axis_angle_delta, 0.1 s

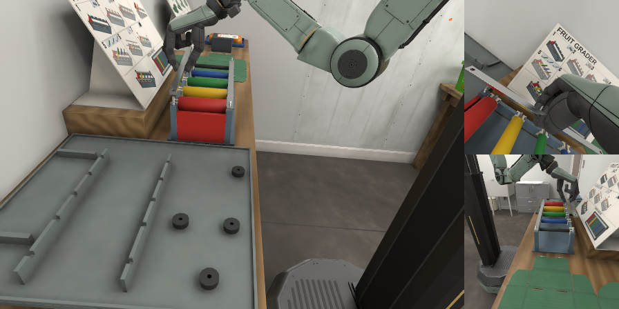R 606 -283 1024, 13 -2 -99, 99 -1 13, 10, tips 19 41 148, 31 70 150, 8 71 149, -14 52 67. Base. Camera 485 516 1268, -4 -83 -55, -100 0 8

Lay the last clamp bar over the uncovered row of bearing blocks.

position: 0.0 -2.9 -0.3; rotation: -0.91 -0.10 -0.41 0.5; gripper: 0.0; thumb: 0.3 2.6 -1.0; index: -0.2 -1.2 -0.4; middle: -0.1 -1.1 -0.5; ring: 0.0 -0.1 0.1
base: 0.0 0.0 0.0
